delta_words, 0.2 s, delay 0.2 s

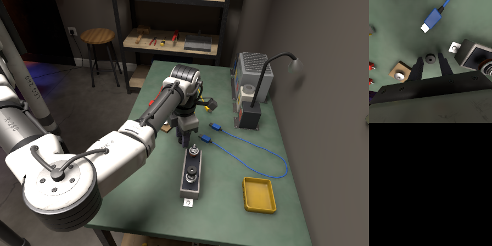R 16 529 483, 0 100 1, 40 0 -92, 38. Base. Camera 1408, 3 69 72, 100 -4 0

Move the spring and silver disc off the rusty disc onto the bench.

R right 4 up 55 near 14 B500500500
